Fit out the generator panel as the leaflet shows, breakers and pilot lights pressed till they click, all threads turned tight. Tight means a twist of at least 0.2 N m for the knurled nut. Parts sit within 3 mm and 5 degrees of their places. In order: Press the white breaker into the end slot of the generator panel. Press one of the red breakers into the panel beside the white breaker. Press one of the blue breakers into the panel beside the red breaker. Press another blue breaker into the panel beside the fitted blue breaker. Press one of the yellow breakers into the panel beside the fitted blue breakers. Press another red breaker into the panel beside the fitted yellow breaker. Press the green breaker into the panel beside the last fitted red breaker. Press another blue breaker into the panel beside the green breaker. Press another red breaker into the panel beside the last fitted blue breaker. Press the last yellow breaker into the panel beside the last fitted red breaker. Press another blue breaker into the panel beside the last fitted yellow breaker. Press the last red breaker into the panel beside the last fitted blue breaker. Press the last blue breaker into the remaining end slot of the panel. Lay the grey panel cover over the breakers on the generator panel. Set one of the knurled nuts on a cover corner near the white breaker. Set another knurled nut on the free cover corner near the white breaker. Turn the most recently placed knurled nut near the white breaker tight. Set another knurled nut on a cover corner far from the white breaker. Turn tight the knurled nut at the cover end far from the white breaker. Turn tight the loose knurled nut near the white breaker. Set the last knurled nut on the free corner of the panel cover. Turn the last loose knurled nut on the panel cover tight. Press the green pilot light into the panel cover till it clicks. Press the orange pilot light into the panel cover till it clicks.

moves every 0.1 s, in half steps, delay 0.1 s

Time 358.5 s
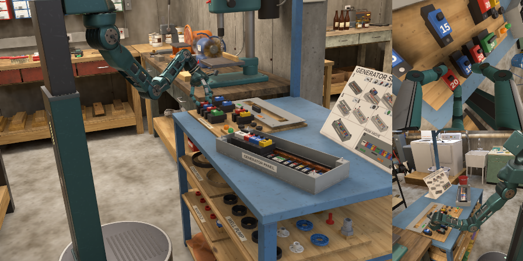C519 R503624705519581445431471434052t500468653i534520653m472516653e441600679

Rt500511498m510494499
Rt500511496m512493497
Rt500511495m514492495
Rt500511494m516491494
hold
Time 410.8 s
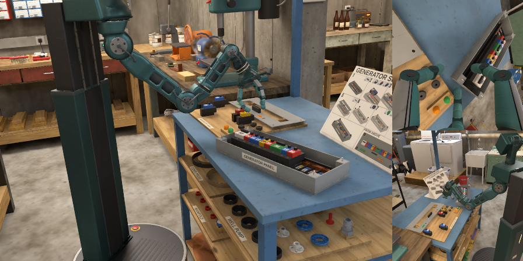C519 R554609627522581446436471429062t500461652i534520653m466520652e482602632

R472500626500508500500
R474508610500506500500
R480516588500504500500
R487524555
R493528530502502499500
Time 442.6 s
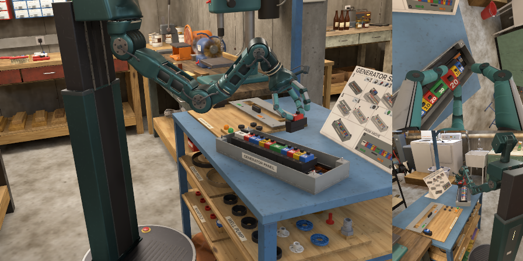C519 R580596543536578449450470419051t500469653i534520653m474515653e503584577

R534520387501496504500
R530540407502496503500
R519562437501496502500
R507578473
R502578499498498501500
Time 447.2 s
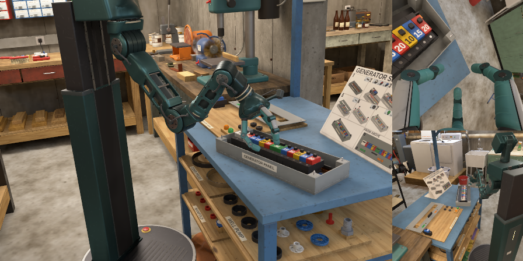C519 R541606516531574440433472431062t500461653i534520653m465520653e475607570

R365496484494522495500
R378502484493520497500
R397510487494516499500
R428520493496510498500
R459526495499506498500
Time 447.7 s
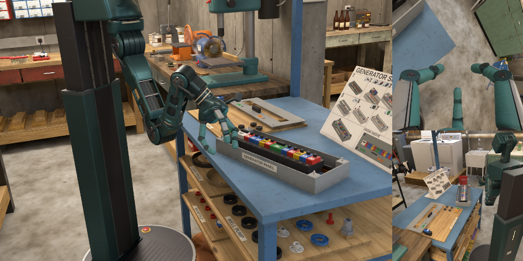C519 R510607512524569432422472444062t500461653i534520653m465520653e459616574

R482522496
hold
hold
R500500500
hold
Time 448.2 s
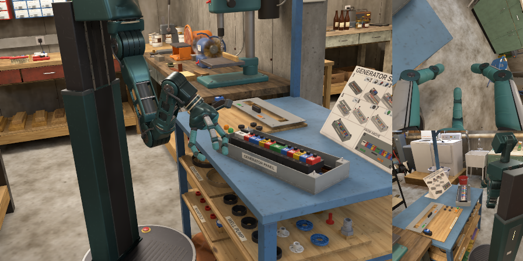C519 R507610512523569431421472446062t500461653i534520653m465520653e457617576

B494500500
B481500500
B470500500
B468500500
B478500500
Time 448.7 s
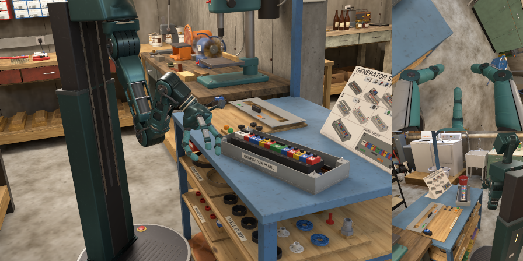C519 R498610516523568431421472446062t500461653i534520653m465520653e448617580

B491500502
B499500506
B501500513
B501500520
R495496506 B500500527
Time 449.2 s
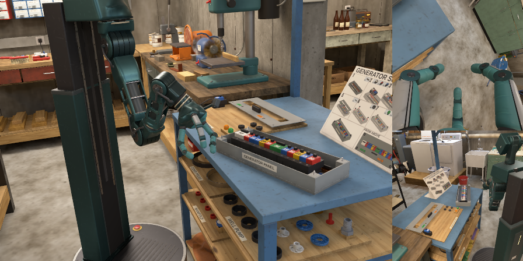C519 R500610519525569432423472443062t500461653i534520653m465520653e447617582

B500500533
B500500540
B500500546
R503500501 B500500551
B500500557
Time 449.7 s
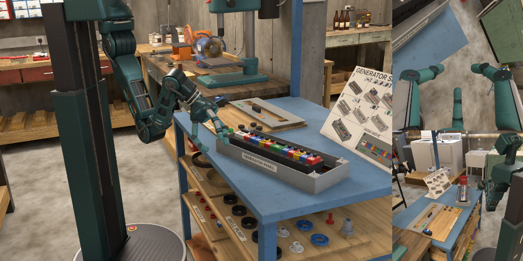C519 R513610535535569436432472432062t500461653i534520653m465520653e452617589

B500500562
B500500567
B500500571
B500500575
B500500578
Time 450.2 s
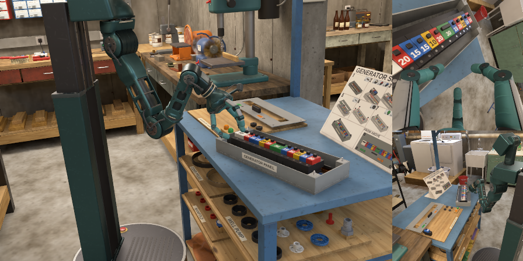C519 R531610564550569447450472418062t500461653i534520653m465520653e459617601

R500500502 B500500582
B500500583
B500500586
B500500588
B500500589
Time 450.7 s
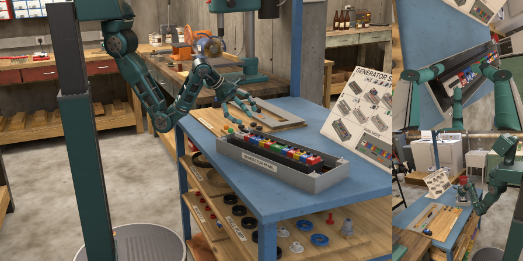C519 R543610604563569464477472407062t500461653i534520653m465520653e462617618

B500500589
B500500588
B500500588
B500500587
B500500585
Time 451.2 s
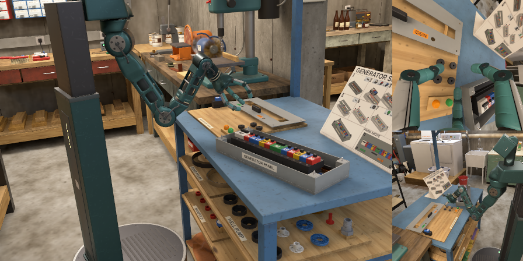C519 R541610648571569486508472404062t500461653i534520653m465520653e460617636

B500500583
B500500580
B500500576
B500500572
B500500568
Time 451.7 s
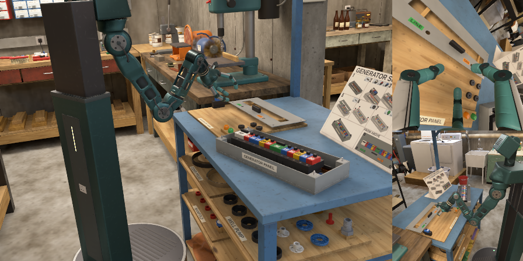C519 R528610685573569507535472410062t500461653i534520653m465520653e454617651

B500500564
B500500558
R501500499 B500500552
B500500547
B500500542
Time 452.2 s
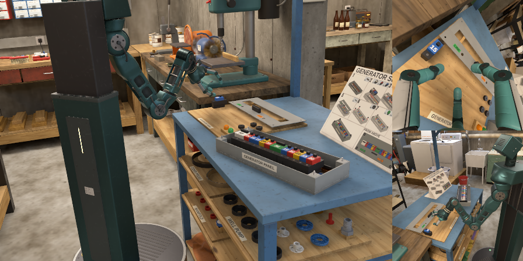C519 R512610709570569521552472419062t500461653i534520653m465520653e447617660

B500500535
B500500528
R501498497 B500500522
B500500515
R502500499 B500500508
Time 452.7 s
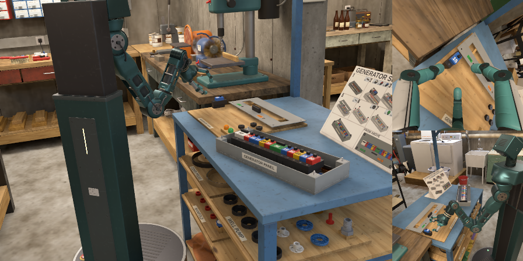C519 R503610719567568528560472425062t500461653i534520653m465520653e443617664

hold
hold
hold
R509500504498514504500
R521498508496530509500
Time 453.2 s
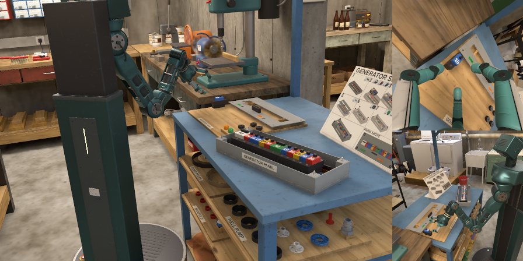C519 R504610719567569526558472423062t500461653i534520653m465520653e443617665

R532498514495550515500
R537498515495566519500
R538498517497576523500
R537498515501580525500
R536498513506582525500
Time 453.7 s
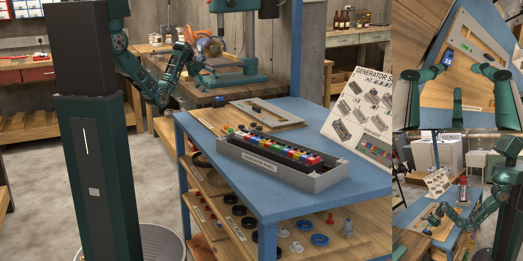C519 R513610722556581486511476403062t500461653i534520653m465520653e451607680

R537498510507582524500
R537502510511580522500
R537508510513574518500
R532514506514566515500
R524518504512554512500
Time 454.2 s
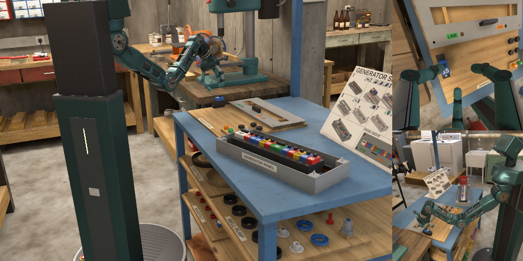C519 R521612724522592466450481416062t500461653i534520653m465520653e461592689

R515518502510538505500
R508516502507524503500
R503510501504512502500
hold
hold
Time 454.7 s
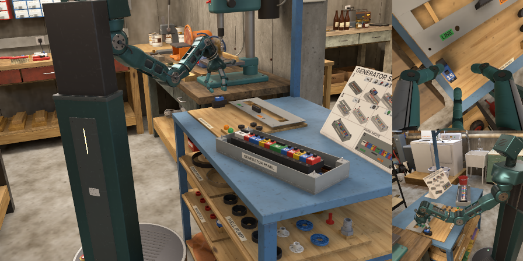C519 R523615724511594468434482427062t500461653i534520653m465520653e463589689

hold
R500512500501500497500
R499526498
R497538499
R500542500
R500536500
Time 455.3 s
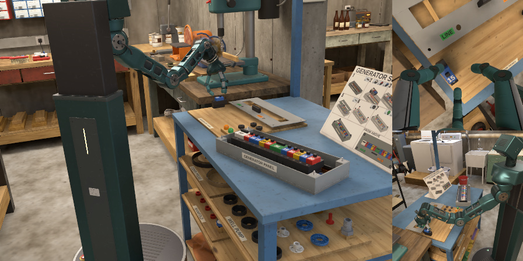C519 R523621724512594468434483427062t500461653i534520653m465520653e461593688

R500524500
R500512500
hold
hold
hold
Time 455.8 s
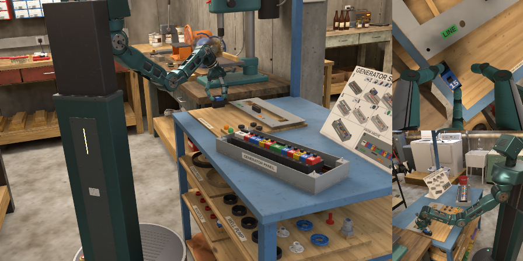C519 R523625724512594468434484427062t500461653i534520653m466520653e461594687

Rt500510500m509495500
hold
hold
Rt500504500m504497500
Rt500506499m507496499
Rt500508498m509495498
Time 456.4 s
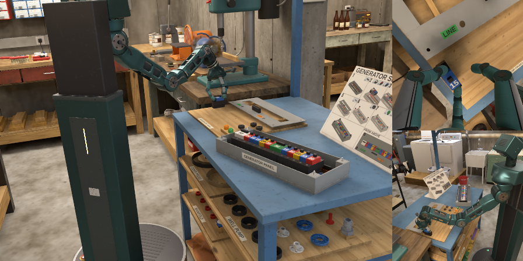C519 R523625724512594468434484427052t500469653i534520653m472516653e461594687

Rt500509497m511494496
Rt500510496m513493495
Rt500511496m514492494
Rt500512495m514492494
hold
hold
